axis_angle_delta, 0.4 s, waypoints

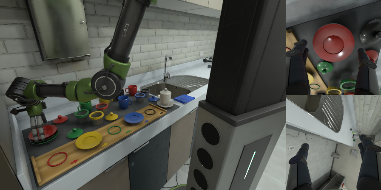R 425 -455 253, 70 -48 -52, 43 -30 85, 126, tips 0 -75 146, 12 74 147, -12 74 147. L 367 652 72, 0 0 -100, 100 4 0, 126, tips 0 75 146, 12 -74 147, -12 -74 147. Base. Camera -343 418 482, 85 -35 -39, -39 -92 -1

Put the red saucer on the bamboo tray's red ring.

right position: 0.0 0.0 0.0; rotation: 0.99 0.12 0.00 0.1; index: 0.0 0.0 0.0; middle: 0.0 0.0 0.0
left position: 0.0 0.1 -1.6; rotation: 0.65 -0.76 -0.02 0.1; gripper: 10.7; thumb: 0.0 -1.3 -0.1; index: 0.0 1.4 0.0; middle: 0.0 1.3 -0.1
base: 0.0 0.0 0.0
